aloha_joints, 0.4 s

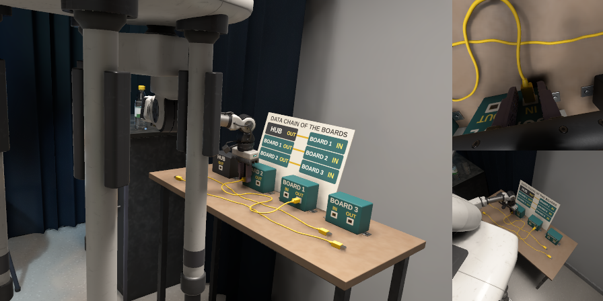R joints -54 83 98 94 -81 -78 -20, 789 53 42, 8 -3 -100, 37 93 0, 31. Torso joints 662. Camera -561 -591 499, 85 47 -23, 49 -87 7
[-0.941, 1.449, 1.707, 1.638, -1.409, -1.362, -0.344, 0.28, 0.662]

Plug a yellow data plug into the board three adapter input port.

[-1.029, 1.500, 1.685, 1.872, -1.432, -1.388, -0.365, 0.28, 0.661]
